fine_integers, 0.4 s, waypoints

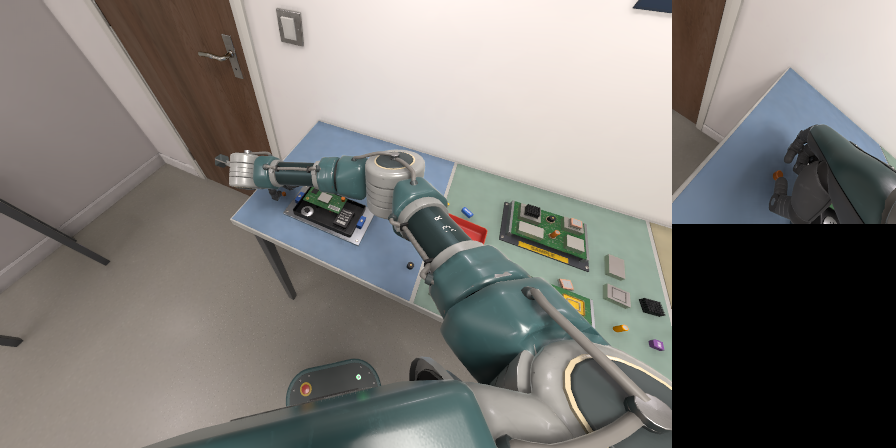R 642 49 14, 4 -2 -100, 79 -61 4, 11, tips 18 28 106, 17 65 108, 6 43 74, -10 40 66, -22 39 60. Base. Head -11 57. Camera 124 -14 586, 54 -10 -84, -19 -98 0
64152,4930,1382,27827,13784,335,1080,1756,2850,10596,1742,6515,10796,650,4344,7434,-984,3994,6622,-2150,3888,5960,0,0,0,-1911,9864

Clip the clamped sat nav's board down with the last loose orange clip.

63964,4976,-406,27787,13837,336,1184,1750,2845,10588,1733,6488,10793,648,4353,7454,-988,3985,6621,-2131,3890,5979,-3,-2,-2,-1918,9861
